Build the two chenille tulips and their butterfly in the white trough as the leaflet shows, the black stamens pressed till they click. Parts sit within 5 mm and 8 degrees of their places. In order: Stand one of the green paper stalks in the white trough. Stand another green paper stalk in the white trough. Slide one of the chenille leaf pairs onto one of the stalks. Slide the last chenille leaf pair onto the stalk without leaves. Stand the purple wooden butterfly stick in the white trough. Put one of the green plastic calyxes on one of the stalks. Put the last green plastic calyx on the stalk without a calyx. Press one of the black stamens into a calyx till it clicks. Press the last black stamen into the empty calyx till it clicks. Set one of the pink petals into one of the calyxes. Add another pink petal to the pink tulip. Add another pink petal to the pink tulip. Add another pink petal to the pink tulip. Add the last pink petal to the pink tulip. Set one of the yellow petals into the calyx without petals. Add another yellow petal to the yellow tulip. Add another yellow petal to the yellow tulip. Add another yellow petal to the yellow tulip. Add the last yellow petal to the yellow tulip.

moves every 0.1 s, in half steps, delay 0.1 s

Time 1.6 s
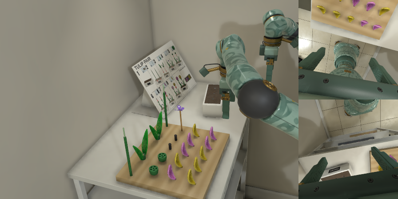C529 R614640543500600500461500408110e656613594 L559640484500600499539501592110e558591412

hold
R502496498 L502496498
R502486498e507484497 L502486498e508482499
R502474498e511470496 L502474498e514466498
R504464499e513460494 L504464499e518456499
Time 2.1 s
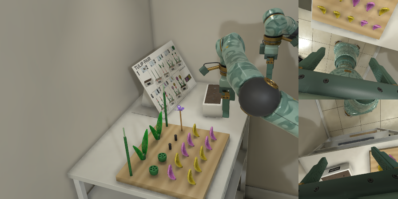C529 R614638543500600500461500408110e657612594 L559638484500600499538501592110e558589412

R504458499502500502500e513456492 L504456499e518454499
R502450500e512450492 L502448498500500502500e520450499
R500450500e512448492 L500450498e518452499
R502456498e512452492 L500456500e514456498
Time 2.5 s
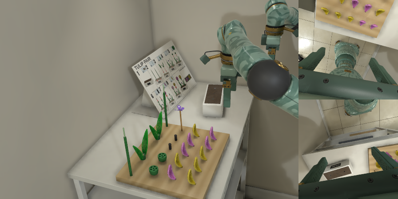C529 R615628543499600500461500408110e659602592 L560628483499600499538501592110e563579411

R500456498e509454493 L500458500e514458500
R500460500e509456493 L500460500e512460500
R500460500e509458493 L502460500e511460498
R500458500e509454493 L502456500e512458498
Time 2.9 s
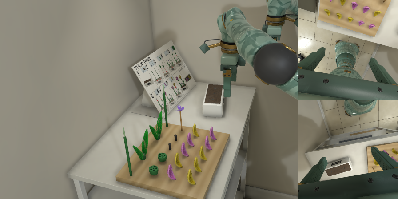C529 R615619543499600500461500408110e662591591 L560619483499600499538501592110e566569412

R502460498e509456493 L500460498e510460500
R502460498e507456495 L500460498e508462499
R500458500e507454495 L500458500e510458500
R500458500e507454495 L500458500e510458500
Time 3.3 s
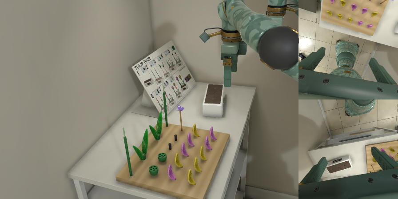C529 R615609543499600500461500408110e663581589 L560610483499600499538501592110e568561412

R500460500e507456495 L500460500e508460499
R500456500e507452493 L500456500e510458500
R500456500e507454495 L500458500e508460499
R500458500e505456495 L500460500e506462501
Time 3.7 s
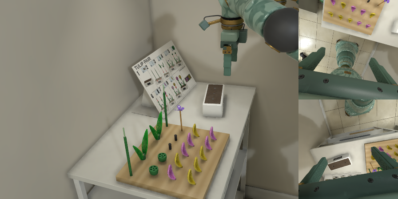C529 R614600543499600500461500408110e665571588 L559600484499600499538501592110e570551412

R500460500e505454495 L500460500e506460501
R500460500500500498500e505454495 L500460500e506458499
R500466500e505458497 L500466500e504462499
R500476500e504468499 L500478500500500498500e500472500
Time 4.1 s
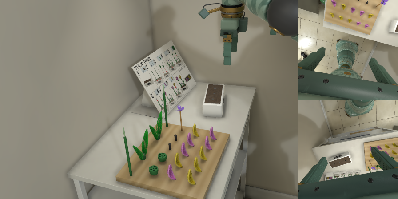C529 R614591543500600500461500408110e666561587 L559592484499600499538501592110e572542413

R500488500e504482499 L498488500
hold
hold
hold
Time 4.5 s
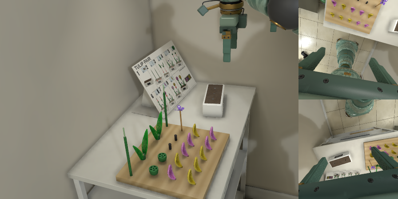C529 R614590543500600500461500408110e667557587 L559590484500600499538501592110e572539413

hold
hold
B501500503
B503501511
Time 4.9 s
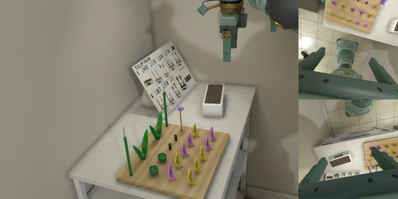C529 R614589543500600500461500408110e667557587 L559590484500600499538501592110e572539413

B507503522
B511505534
B514506544
B517507554
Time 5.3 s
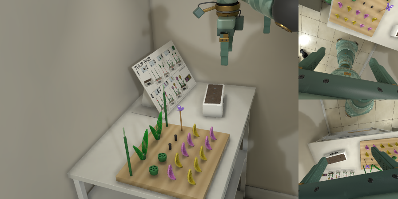C529 R603589539500600500469500405110e655557586 L553590475500600499531501595110e572539407

B519508562
B521509568
B523510573
B524511576
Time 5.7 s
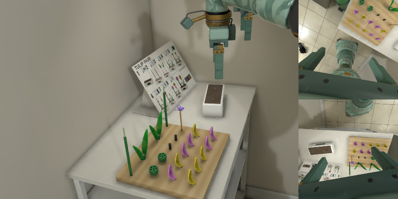C529 R579589525500600500488500401110e623557581 L542590452500600499512501599110e573539390

B524511577
B523510576
B522510573
B521509568
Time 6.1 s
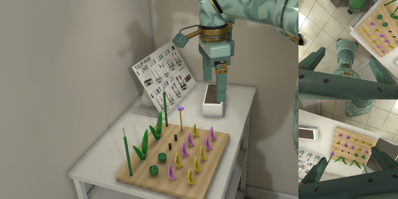C529 R554589501500600500511500401110e583557567 L535590422501600499489501599110e580539369

B519508561
B517507553
B514506543
B510504532
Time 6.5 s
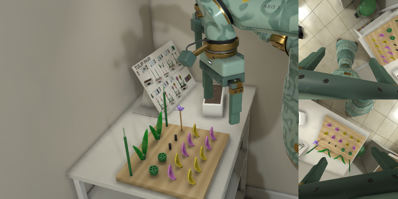C529 R539589480500600500529500404110e555557549 L534590399501600500471501596110e588539354

R504498503 B507502521
B503501509
hold
hold
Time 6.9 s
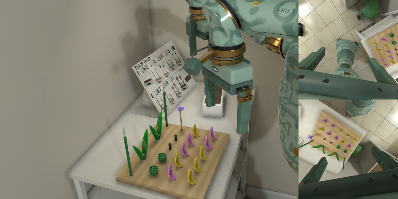C529 R535589473500600500534500406110e545556541 L535590392501600500466501594110e592539348

hold
hold
hold
hold
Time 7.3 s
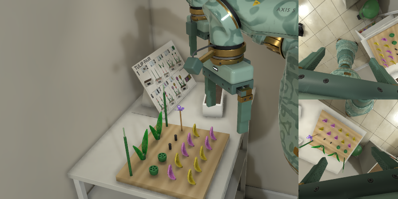C529 R535589473500600500533500406110e545557541 L535590392501600500466501594110e592539348

hold
R486494502500516500500
R467490503500534500500
R447504503500556500500
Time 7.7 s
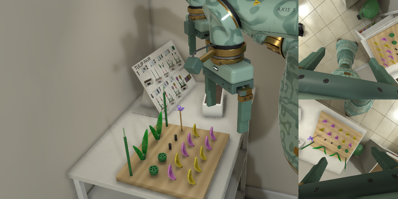C529 R533588474500600500525500403110e545556541 L535590392501600500466501594110e592539349

R428524506500574500460
R418536506500582502460
R416542506500584502460
R416548506500586502460
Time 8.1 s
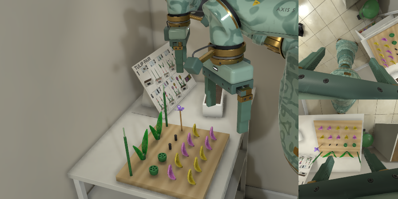C529 R517594475500600500470500405070e543559539 L535590392501600499466501594110e592539349

R416552506502586502460
R417554508502584502500
R415558508500586502500
R418560506500586502500
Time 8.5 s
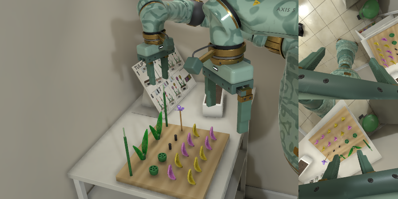C529 R498606476501600501418501443031e538566535 L535590392501600499466501594110e592539349

R418562506500584502500
R418564504501584504500
R420568505501582504500
R428568504500574502500
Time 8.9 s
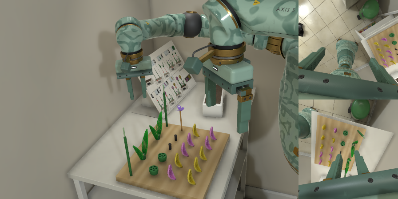C529 R480619478501600500400501503030e533574527 L535590392501600499466501594110e592539349

R440564504500562502500
R459550503501542504500
R477536502501522504500
R492518501500510502500
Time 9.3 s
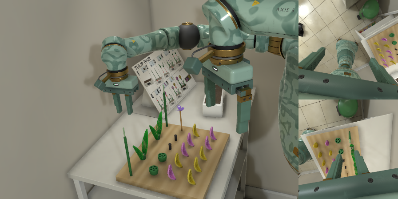C529 R469632479501600501409501542030e529581518 L535590392501600499466501594110e592539349

hold
hold
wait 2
R502498498
R502496498
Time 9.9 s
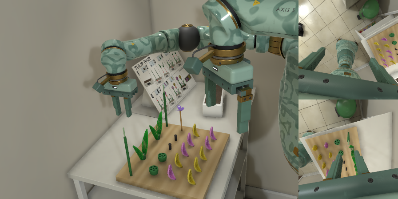C529 R468633479500600500411500545030e529583517 L535590392501600500466501594110e592539349

hold
hold
hold
R498520498e497520493
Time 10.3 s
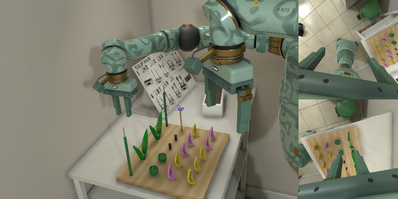C529 R468633479500600500411500545030e529583517 L535590392501600500466501594110e592539349

R495542493500498500500
R489558490
R488564488500498502500
R493570493
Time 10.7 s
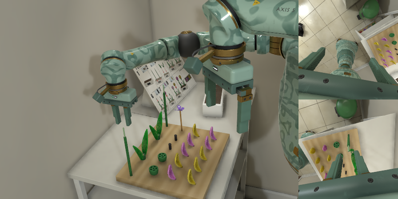C529 R466643477500600500410500544030e528588514 L535590392501600499466501594110e592539349

R498572498
R502568502
R502560502
R500544500
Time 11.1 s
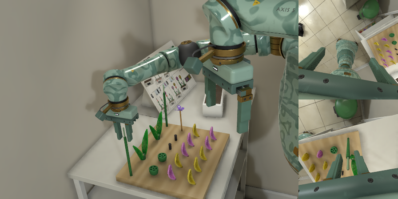C529 R466658477500600500410500544030e528596511 L535590392501600500466501594110e592539349

R500528498
R502512500
hold
hold
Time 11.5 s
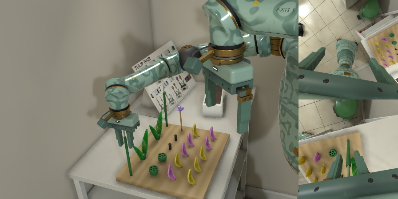C529 R466664476500600500410500544030e529599510 L535590392501600500466501594110e592539349

R500500500500500500470
hold
hold
hold
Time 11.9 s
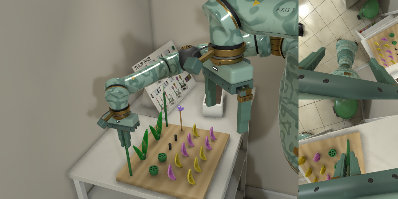C529 R466664476500600500410500544009e529600510 L535590392501600500466501594110e592539349

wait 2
R502476500
R504452501
R517432505500502500500
R536424512500506500500
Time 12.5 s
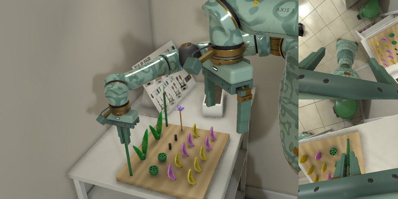C529 R466659477499600500410499544009e529597512 L535590392501600500466501594110e592539349

R561432524500510500500
R583448534500514498500
R595460540500516498500
R596468543498516498500
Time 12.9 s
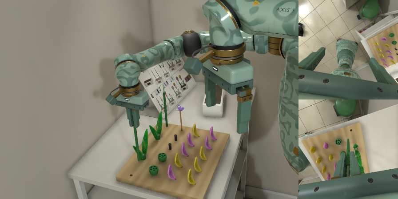C529 R478645481498600500413498550009e533591529 L535590392501600500466501594110e592539348

R596474547499516496500
R595478550501516496500
R594482554500518498500
R591484560500518498500
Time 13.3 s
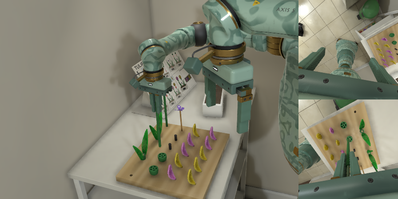C529 R499639491498600500420499560009e544589547 L535590392501600500466501594110e592539348

R589486564501518496500
R586488567501518496500
R583490573500518498500
R580492576500518498500
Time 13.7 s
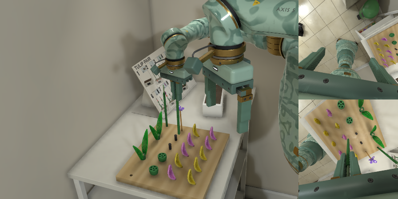C529 R518636505499600500429499570009e561586563 L535590392501600500466501594110e592539348

R578494580500518498500
R573494583500518498500
R569496587500518498500
R566498590500518498500
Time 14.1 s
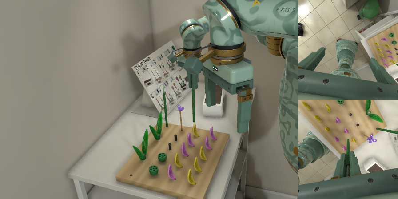C529 R535634522499600500439499579009e585580574 L535590392501600500466501594110e592539348

R562500592500518498500
R557500595500518500500e612484495
R553502596500518500500e602486487
R548504597502518498500e586488484
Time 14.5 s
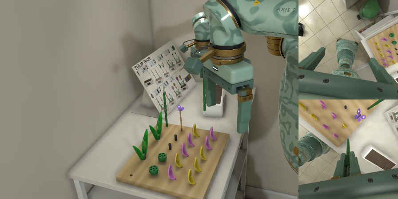C529 R548634542499600500451500587009e612575576 L535590392501600500466501594110e592539348

R544506601502516498500e572488482
R538510602500516500500e558492483
R535514603500518500500e539498486
R530516600502516498500e528498491
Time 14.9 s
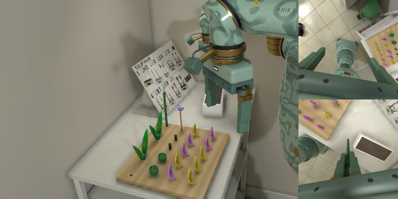C529 R558636564500600499462500593009e629573572 L535590392501600500466501594110e592539348

R525522593502514498500e511502496
R520526585502512500500e506510499
R511526557502508500500e500510502
R505522529502504500500
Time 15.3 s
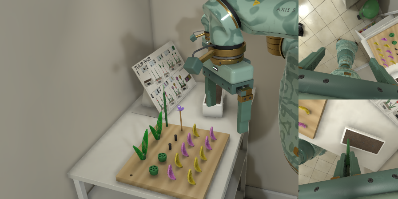C529 R563640584500600500473500596009e633574571 L535590392501600500466501594110e592539348

R500514512
R499506504
R500502502
hold
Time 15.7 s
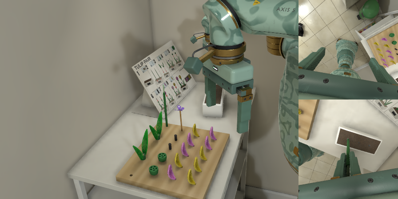C529 R564644589500600500475500597009e632575571 L535590392501600500466501594110e592539348

hold
hold
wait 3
R502504498500502500500
R503508496
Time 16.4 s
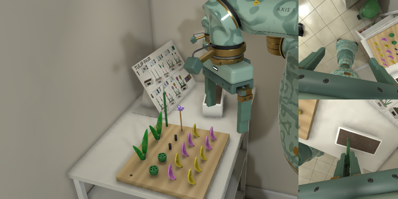C529 R564644589500600500475500597009e632575571 L535590392501600500466501594110e592539349

R501508496
R501508496
R503508496
R504508499
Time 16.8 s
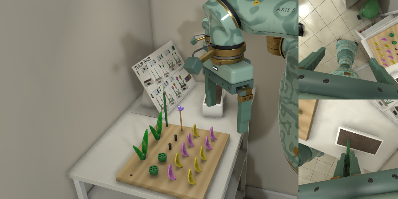C529 R564646588500600500475500597009e632576571 L535590392501600500466501594110e592539349

R504508501
R502508500
R500508500
R500508500
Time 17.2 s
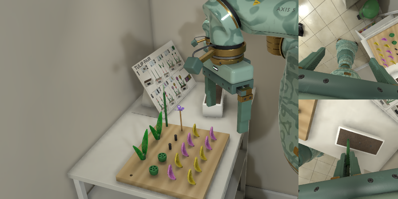C529 R565648588500600500475500597009e632577571 L535590392501600500466501594110e592539349

R500510500
R500510500
R500510500
R500510500500500498500
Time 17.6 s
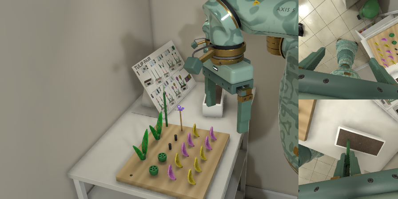C529 R565650588500600500475500597009e632577571 L535590392501600500466501594110e592539349

R500510498
R500510500
R500510500
R500510500
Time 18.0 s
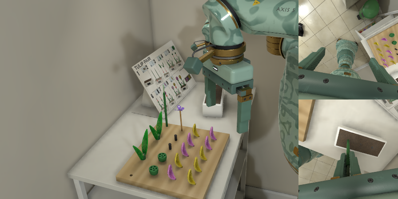C529 R564653588500600500476500597009e631578572 L535590392501600500466501594110e592539349

R500510500e502512500
R500510500
R502508500
R502510500
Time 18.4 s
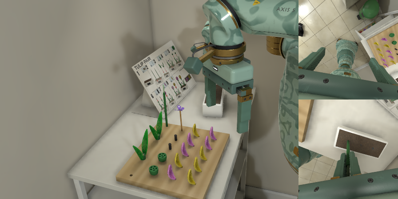C529 R564655588501600500476500597009e631580572 L535590392501600500466501594110e592539349

R500510500
R500510500
R500510500
R500510500
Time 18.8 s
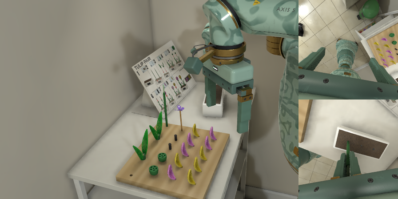C529 R564657588501600500475500597009e630581572 L535590392501600500466501594110e592539349

R500510500
R500508500
R500504500
hold
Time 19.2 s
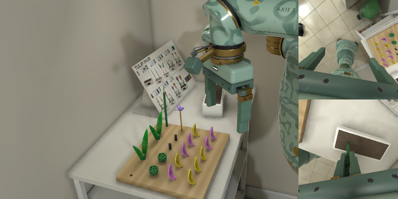C529 R564660588501600500476500597009e630582572 L535590392501600500466501594110e592539349

hold
R500502500500500498521
hold
hold
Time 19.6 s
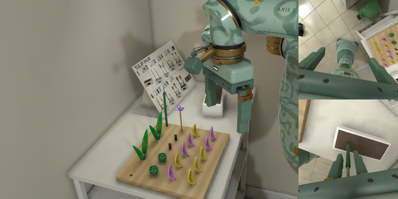C529 R564660588502600500476500597030e629581572 L535590392501600500466501594110e592539348

hold
hold
hold
hold
R500478498
